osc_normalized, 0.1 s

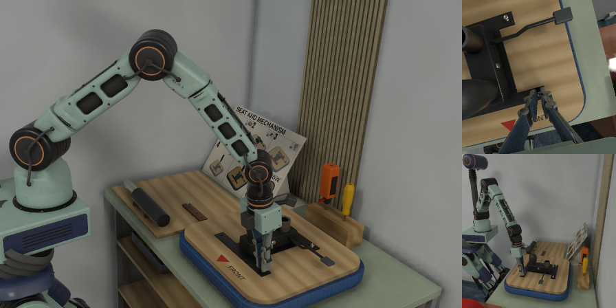R 448 -362 807, 16 -2 -99, -13 -99 0, 10. Base. Camera -390 -1142 1563, 62 69 -37, 76 -65 6

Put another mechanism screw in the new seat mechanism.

[0.000, 0.000, -0.011, 0.000, 0.000, 0.000, 1.00, 0.000, 0.000, 0.000]
